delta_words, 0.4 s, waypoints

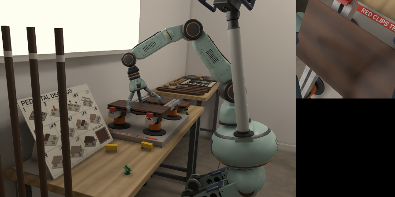R -4 351 1367, 35 93 -15, -86 38 34, 142, tips 0 -95 138, 83 49 138, -83 49 137. Base. Camera 499, 1 22 98, 100 -5 0

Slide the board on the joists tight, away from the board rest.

R right 4 up 6 near 2 tipnear 2 tipleft 1t500500500i499499501m501498501 B500500500
